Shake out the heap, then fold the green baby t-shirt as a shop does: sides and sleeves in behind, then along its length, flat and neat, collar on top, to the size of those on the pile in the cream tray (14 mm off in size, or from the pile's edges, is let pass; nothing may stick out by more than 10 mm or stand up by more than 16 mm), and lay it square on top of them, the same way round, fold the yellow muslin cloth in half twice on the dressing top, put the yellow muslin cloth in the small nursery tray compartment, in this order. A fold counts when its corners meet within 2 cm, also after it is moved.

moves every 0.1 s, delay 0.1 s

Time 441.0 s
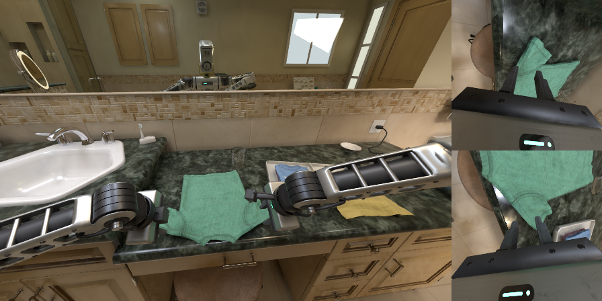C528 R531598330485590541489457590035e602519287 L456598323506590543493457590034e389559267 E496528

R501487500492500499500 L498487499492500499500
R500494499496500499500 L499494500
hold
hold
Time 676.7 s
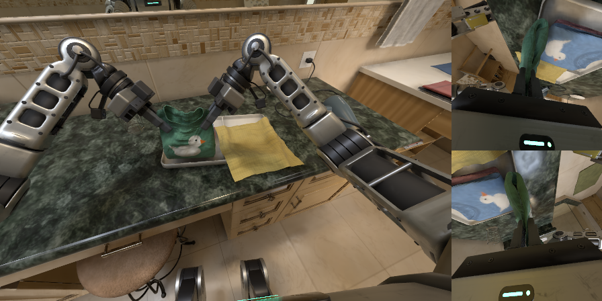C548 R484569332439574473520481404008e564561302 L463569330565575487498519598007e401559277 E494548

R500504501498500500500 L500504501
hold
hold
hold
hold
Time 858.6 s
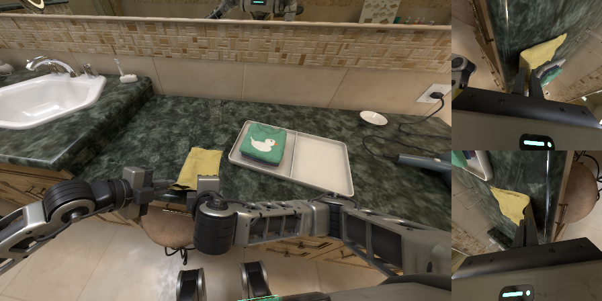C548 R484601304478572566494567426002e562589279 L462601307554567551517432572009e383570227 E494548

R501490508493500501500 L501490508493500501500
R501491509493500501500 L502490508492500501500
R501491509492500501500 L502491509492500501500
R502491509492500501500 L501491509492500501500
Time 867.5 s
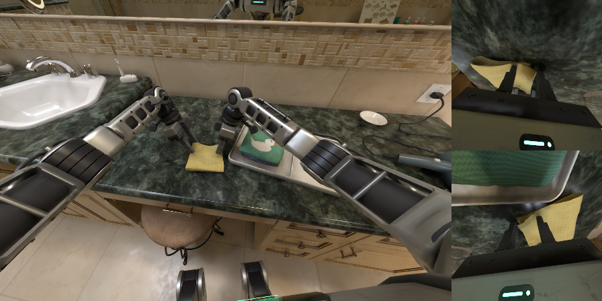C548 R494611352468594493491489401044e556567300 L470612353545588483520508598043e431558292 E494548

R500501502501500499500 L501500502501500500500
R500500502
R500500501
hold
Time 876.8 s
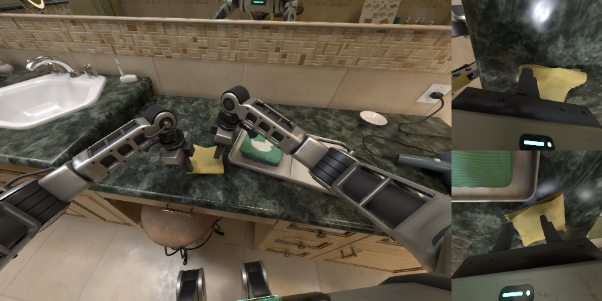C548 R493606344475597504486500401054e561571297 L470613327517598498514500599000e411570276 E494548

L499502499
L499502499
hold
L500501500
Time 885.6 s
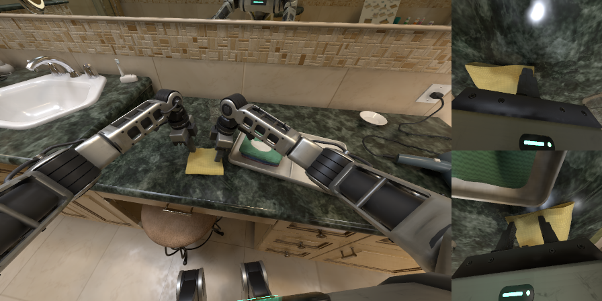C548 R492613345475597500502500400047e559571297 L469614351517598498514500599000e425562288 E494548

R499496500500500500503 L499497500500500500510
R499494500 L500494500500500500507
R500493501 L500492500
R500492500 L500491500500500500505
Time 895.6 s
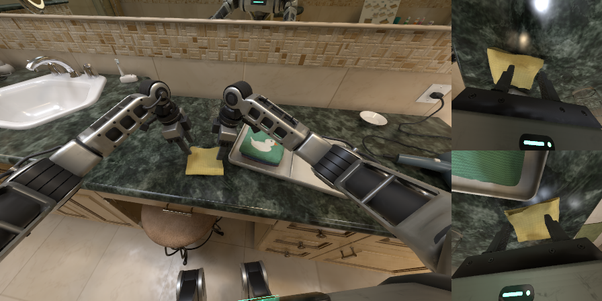C548 R494603342474597500502500400070e563569298 L469603345526597501498500600050e417564284 E494548

R504497492 L510510500500500496500
R504496491500500500497 L510511501500499496497
R503496491 L509511500500499496500
R502497491 L506510500500500497500
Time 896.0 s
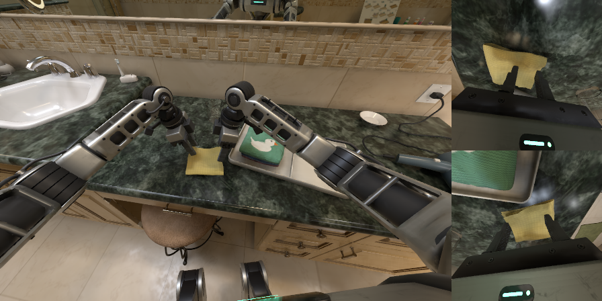C548 R496602338474597500502500400067e565570297 L473607345532595501497500600035e419567283 E494548

R501497491501501500500 L503508500500500498500
R501497491 L501507500
R501497492502500500500 L500507500
R500497492504500500500 L500507500
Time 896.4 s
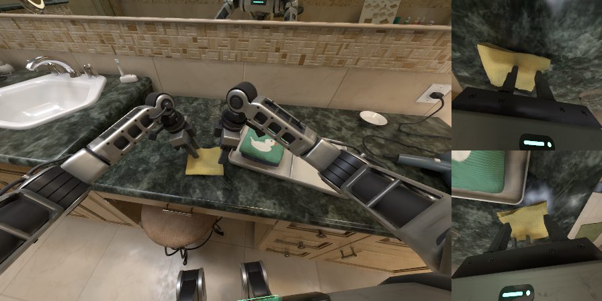C548 R496600335474597501502502400067e567571296 L474610345534594501497500600035e419568282 E494548

R500498492505501500500e508501498 L500507500
R500498491505501500500 L500505500
R499497491506500500500 L500504500
R499497490507500500500
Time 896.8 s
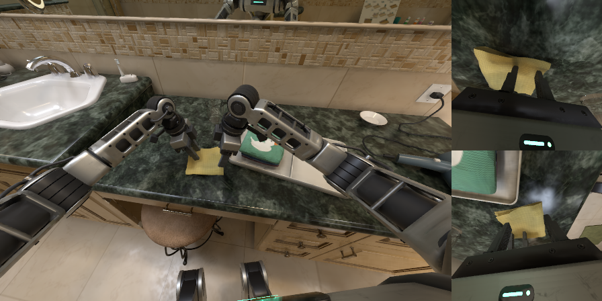C548 R496599331474596509501509400067e571572294 L474613345534594501497500600035e420569282 E494548

R499496487508501500500 L500501500
R498496484508502501500
R497498484508501501500 L499501499
R497499486508501500500 L499501497
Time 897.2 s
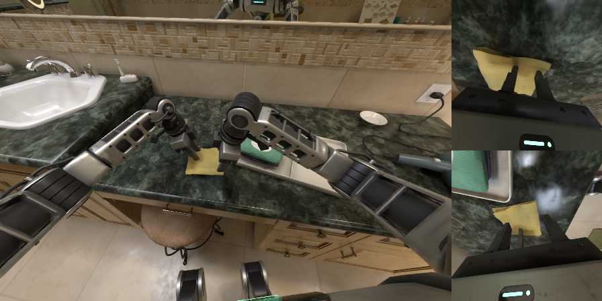C548 R496598325474594521499521402067e573575292 L474613345534594501497500600035e419569282 E494548

R497500487507501500500 L499501495
R497500486506501500500 L498501493
R497500486506501500500 L497501491
R497500487507501500500 L497501489
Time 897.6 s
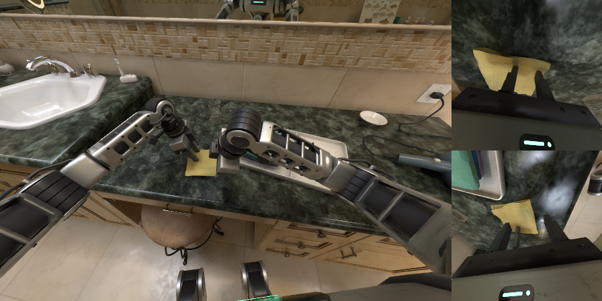C548 R495597319474592531498531405067e574577290 L473613343534594501497500600035e417570280 E494548

R497500488506502500500 L497501488
R497500488506502500500 L496501488
R497500488506501500500 L496501487
R498500489505501500500 L496501487
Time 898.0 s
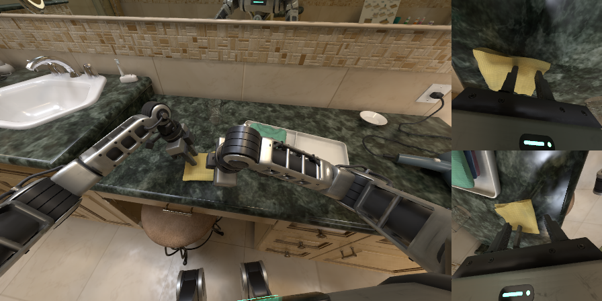C548 R493597314475588540495540409067e573579288 L472613338534594501497500600035e413572277 E494548

R498500490505501500500 L496501487
R498500490504501500500 L496501488
R498500492504501500500 L497501489
R498500493504501500500 L497501490
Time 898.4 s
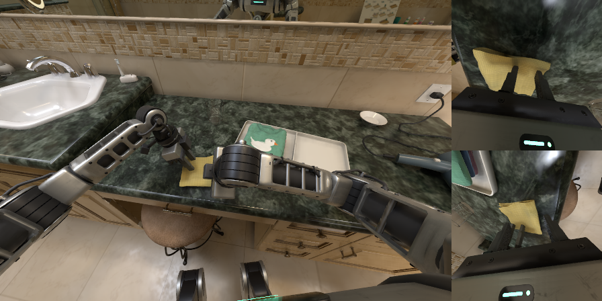C548 R492597309475585547494547412067e572580287 L470613333534594502497499600035e410573273 E494548

R498501493503501500500 L497501491
R499501494502501500500 L498501493
R499500497 L499501496
R500500499501500500500
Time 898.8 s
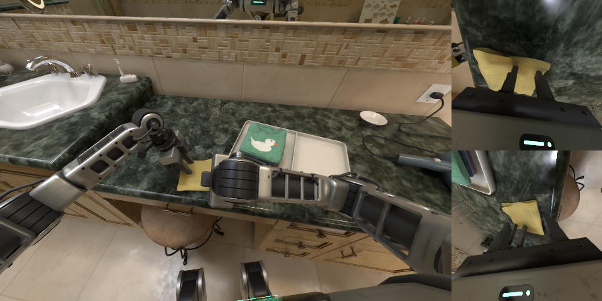C548 R492597307476583551493550414067e570581287 L469613329534594502497499600035e408573271 E494548

hold
hold
R499500498 L499501498
R497501496502500500500 L499501495
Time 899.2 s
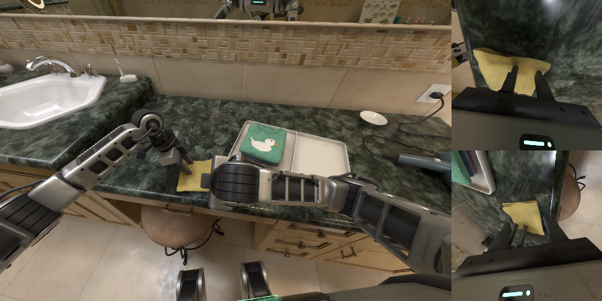C548 R492597307476583551493551414067e570581286 L469613329534594501497500600035e408573271 E494548

R496501495503500499500 L498501493
R495501494503500499500 L498501492
R495501493503500500500 L497501491
R494502491503500500500 L497501491
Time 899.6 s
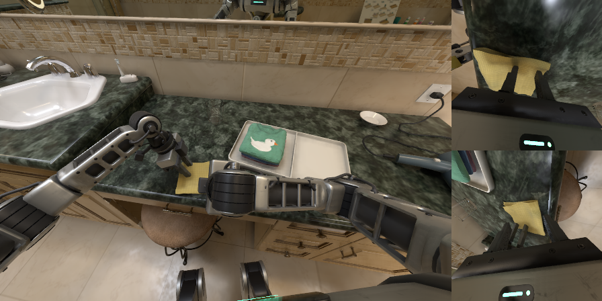C548 R490598304477581554493554416067e568582286 L468613326534594501497500600035e406574269 E494548

R494502491503500500500 L498501490
R494502492504500499500 L497501489
R494501491504500499500 L497501489
R494501491504500499500 L497501489
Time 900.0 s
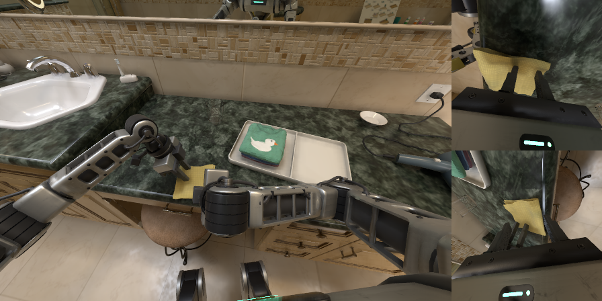C548 R487599301477578559493559419067e564584285 L467613322534594502497500600035e403574266 E494548

R494502491504500500500 L497501489
R494502491504500500500 L497501490
R494502491503500499500 L497501491
R494502492503500499500 L497501490
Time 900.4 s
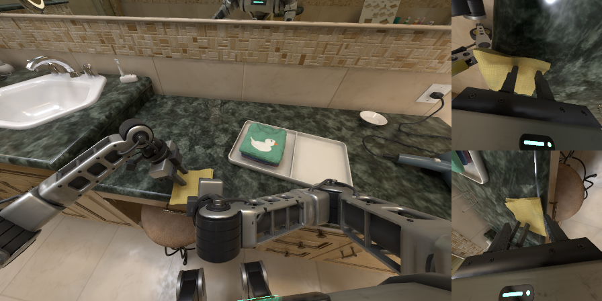C548 R485599297478574563494564423067e560585284 L466613318534594502497499600035e400574263 E494548

R495502493503500500500 L498501491
R496501494503500500500 L498501492
R497501495 L498501494
R497501495501500500500 L499501495
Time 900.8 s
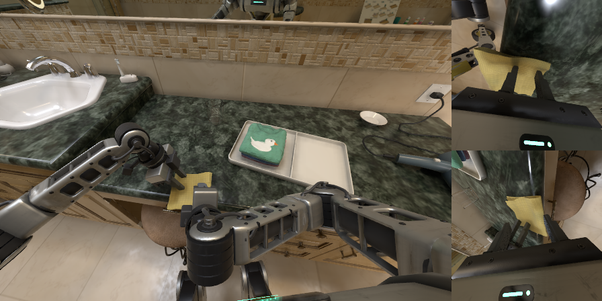C548 R483600294478572566494567426067e557586284 L465613314534594501497499600035e398574260 E494548

R498501497501500500500 L500501497
hold
hold
hold
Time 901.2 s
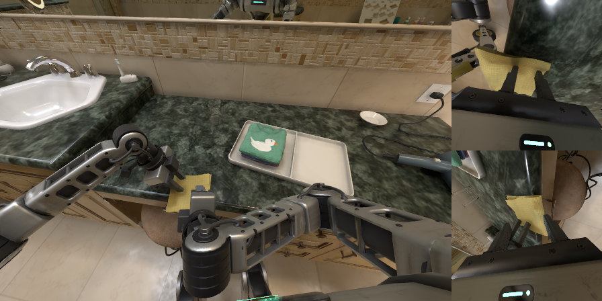C548 R482600293478571567494568427067e556586283 L465613313534594501497500600035e398574260 E494548

R497502501500499499497
R494505501501498498500
R492507501501498497500
R491508501501498497500 L500501500
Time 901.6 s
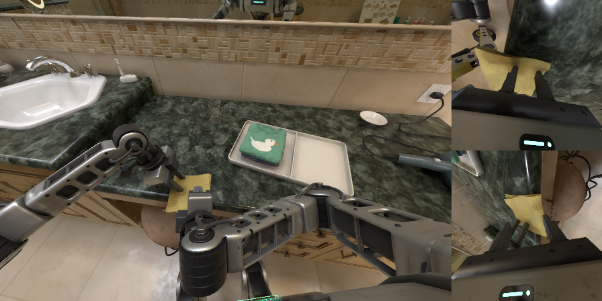C548 R480602293479571567497568427064e555586284 L465613313534594501497500600035e398574260 E494548

R490508501501497497500
R491509501501497497500
R492510500501498497497
R493510500501499498497
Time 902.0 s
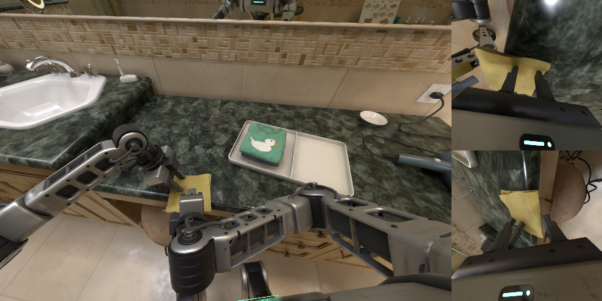C548 R476606293480571568503570428063e552586283 L465613313534594501497500600035e398574260 E494548

R494510501501500498500
R496511501501501499500
R497512500501501499500
R497512500501501499500
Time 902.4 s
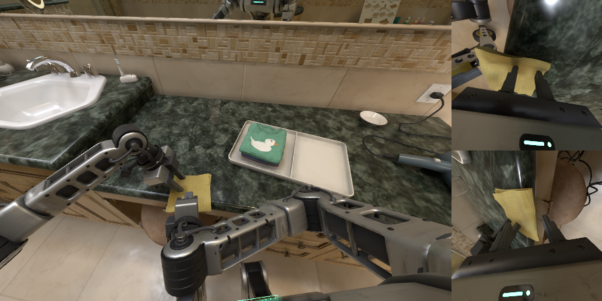C548 R474611294482570569504571429061e550587282 L465613313534594501497500600035e398574260 E494548

R497510500502502499500
R498507501
R499504502502501500500
R499502504503500500500
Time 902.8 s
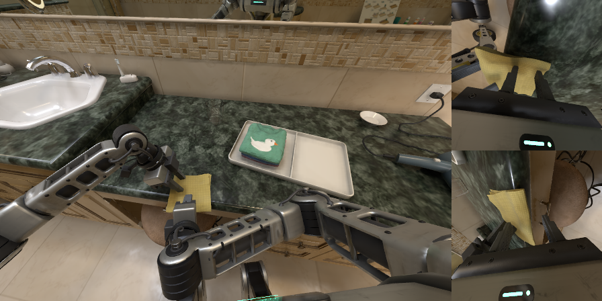C548 R474614294484568571503573431061e549588281 L465613313534594501497500600035e398574260 E494548

R499502507504500500500
R499501509504500500500
R500500509504500500500e501496506
R500500509504500500500
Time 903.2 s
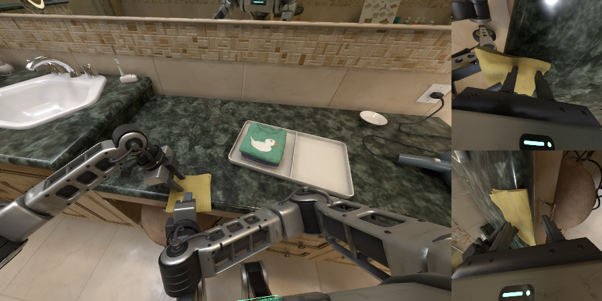C548 R473614297484564575503576436061e549586282 L465613313534594501497500600035e398574260 E494548

R500500507504500500500
R500500504503500500495
hold
R500499501501500500492
